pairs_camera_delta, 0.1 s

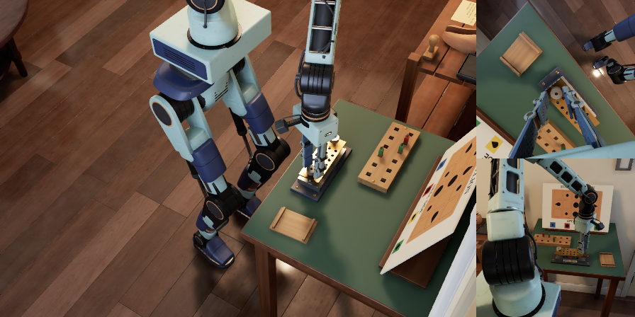R 185 16 1392, 7 66 75, -52 -62 59, 33. Base. Camera 1163, -6 -64 -76

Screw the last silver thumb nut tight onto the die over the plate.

position x=+0 y=-1 z=-1 rotation rx=-1.7 ry=-19.8 rz=-22.5 | base forward=+0 left=+0 turn_left=+0.0
